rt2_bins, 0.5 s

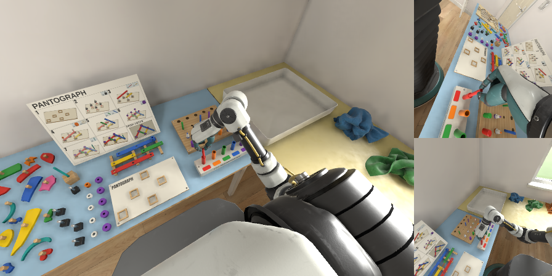R 361 -189 161, 0 0 -100, 26 96 0, 0, tips 15 37 124, 16 57 126, 7 44 66, -10 42 59, -22 41 54. Base. Head -29 54. Camera 68 -39 702, 50 -28 -82, -48 -88 1

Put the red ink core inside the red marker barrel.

0 128 127 110 136 128 128 255 128 128 128 128 128 128 128 128 128 128 128 128 128 128 128 128 128 128 128 128
